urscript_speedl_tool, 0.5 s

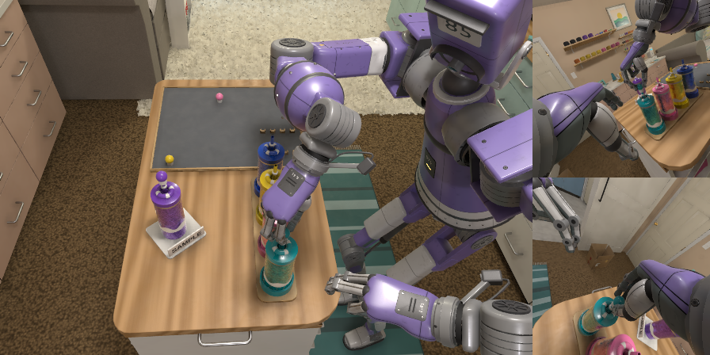R 65 629 400, -1 100 -1, -71 -1 -71, 14, tips 15 32 124, 24 60 125, 6 62 125, -10 43 56. L 184 625 270, -29 91 30, 89 38 -27, 85, tips 15 4 124, 24 -97 125, 7 -97 125, -10 -40 66. Base. Camera 849, 4 76 64, 100 -5 0

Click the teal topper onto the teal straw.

speedl(in_tool([0.000, 0.001, -0.031, 0.00, 0.00, 0.00]), a=5) # right
rq_move(254) # right
set_thumb([0.000, 0.000, 0.000]) # right
set_index([0.000, 0.000, 0.000]) # right
set_middle([0.000, 0.000, 0.000]) # right
set_ring([0.000, 0.000, 0.000]) # right
speedl(in_tool([0.000, 0.000, 0.000, 0.00, 0.00, 0.00]), a=5) # left
rq_move(28) # left
set_thumb([0.000, 0.000, 0.000]) # left
set_index([0.000, 0.000, 0.000]) # left
set_middle([0.000, 0.000, 0.000]) # left
set_ring([0.000, 0.000, 0.000]) # left
set_base([0.000, 0.000, 0.000])
